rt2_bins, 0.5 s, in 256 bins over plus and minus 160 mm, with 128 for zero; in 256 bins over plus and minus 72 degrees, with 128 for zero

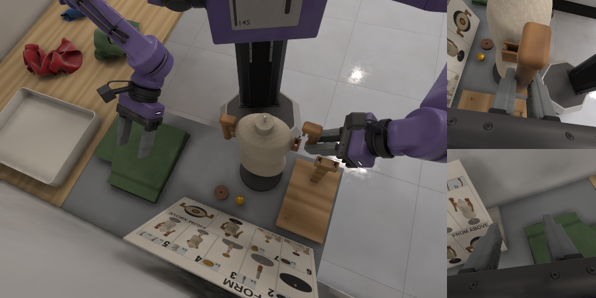R 532 -327 1038, 67 -37 -65, -49 -87 0, 58. L 532 95 1033, -24 -69 -68, -94 33 -1, 20. Base. Camera 757 -38 1559, -38 -12 -92, -3 99 -12

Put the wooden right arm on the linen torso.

0 128 128 128 128 128 128 99 139 116 121 128 128 131 255 128 128 128
